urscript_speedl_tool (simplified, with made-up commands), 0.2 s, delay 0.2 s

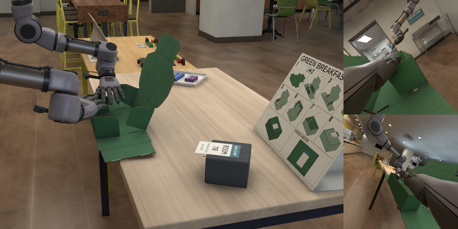R -280 476 1158, -12 87 48, 27 -43 86, 30, tips 56 104 74, 30 143 97, 5 153 102, -20 145 97, -44 122 85. L -241 531 1446, 7 92 -39, -23 40 89, 30, tips 56 -104 75, 30 -144 97, 5 -154 101, -20 -145 98, -44 -122 85. Base. Camera 1345, 0 35 94, 100 -1 0

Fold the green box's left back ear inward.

right: speedl(in_tool([-0.176, 0.133, -0.012, 0.04, 0.36, -0.07]), a=5)
right: rq_move(176)
right: set_thumb([0.000, 0.000, 0.000])
right: set_index([0.000, 0.000, 0.000])
right: set_middle([0.000, 0.000, 0.000])
right: set_ring([0.000, 0.000, 0.000])
right: set_little([0.000, 0.000, 0.000])
left: speedl(in_tool([-0.015, 0.004, -0.005, -0.13, -0.21, 0.11]), a=5)
left: rq_move(172)
left: set_thumb([0.000, 0.000, 0.000])
left: set_index([0.000, 0.000, 0.000])
left: set_middle([0.000, 0.000, 0.000])
left: set_ring([0.000, 0.000, 0.000])
left: set_little([0.000, 0.000, 0.000])
set_base([0.000, 0.000, 0.00])
